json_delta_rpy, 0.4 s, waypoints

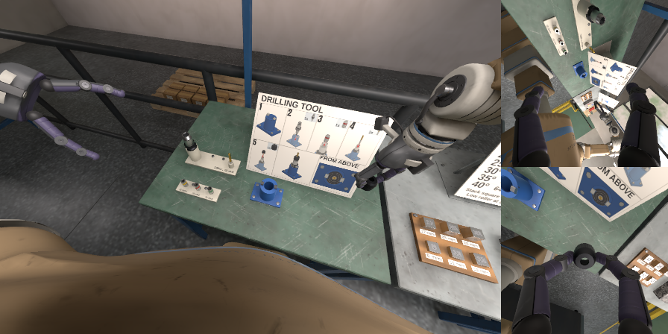R 332 -233 1086, 0 0 -100, 42 -91 0, 28, tips 0 -22 145, 0 22 146. L 291 382 1198, 28 -61 -74, 87 -17 47, 126, tips 0 75 146, 0 -74 147. Base. Head 11 57. Camera 84 16 1451, 53 11 -84, 20 -98 0

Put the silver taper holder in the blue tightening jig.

{"right": {"position": {"x": 0.1, "y": 0.0, "z": 0.3}, "grip": 0.10, "thumb": {"thumb_x": 0.0, "thumb_y": 29.1, "thumb_z": -14.0}, "index": {"index_x": 0.0, "index_y": -44.9, "index_z": -27.9}}, "left": {"position": {"x": 41.2, "y": -61.1, "z": -49.6}, "rotation": {"roll": -16.0, "pitch": 23.7, "yaw": 8.5}}, "base": {"forward": 0.1, "left": -0.3, "turn_left": 0.0}, "head": {"pan": -0.1, "tilt": 0.0}}
